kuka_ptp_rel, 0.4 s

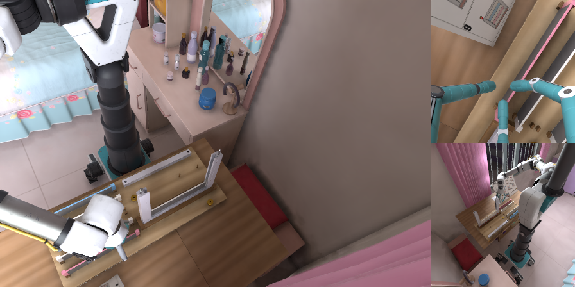R joints 81 46 -110 86 -96 63 42, 523 -229 118, 1 0 -100, -100 0 -1, 24, tips 0 -18 200, 16 9 199, -16 9 200. Torso joints 482. Base. Camera 804 -234 1109, -38 41 -83, 56 82 15

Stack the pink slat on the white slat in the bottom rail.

PTP_REL {A1 -1.91, A2 3.34, A3 -1.31, A4 0.40, A5 -0.71, A6 -2.74, A7 -2.44}
GRIP(24.5)
